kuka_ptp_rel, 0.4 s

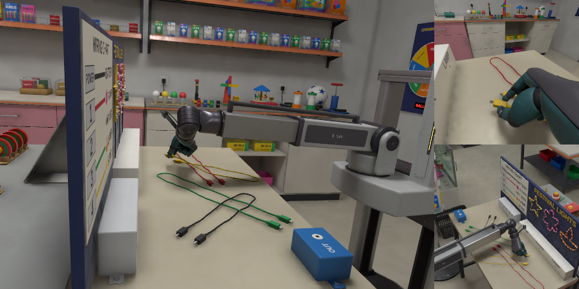R joints 0 94 242 -49 -98 141, 784 -166 46, 41 -40 -82, -70 -72 0, 0, tips 16 36 122, 16 61 122, 6 33 76, -8 29 69, -17 31 60. Torso joints 470. Base. Camera 994 972 363, -31 -92 -23, -95 30 7

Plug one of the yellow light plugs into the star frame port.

PTP_REL {A1 0.01, A2 0.13, A3 -0.3, A4 -0.01, A5 -0.07, A6 -0.11}
SET_middle({middle_x 0.0, middle_y 0.6, middle_z -1.2})
SET_ring({ring_x 0.0, ring_y 0.7, ring_z -1.1})
